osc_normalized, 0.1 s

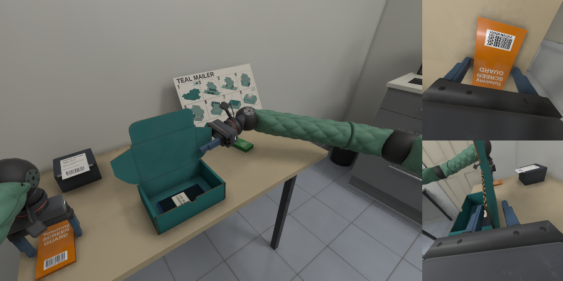R 890 62 126, -4 98 -18, 100 4 0, 41. L 860 500 13, -1 0 -100, 0 100 0, 93. Base. Camera 385 313 504, 73 -43 -54, -52 -85 -2

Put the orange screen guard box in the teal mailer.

[-0.005, 0.024, 0.003, 0.000, 0.000, 0.000, 0.26, -0.001, -0.003, 0.002, -0.004, -0.004, 0.000, -0.10, 0.000, 0.000, 0.000]
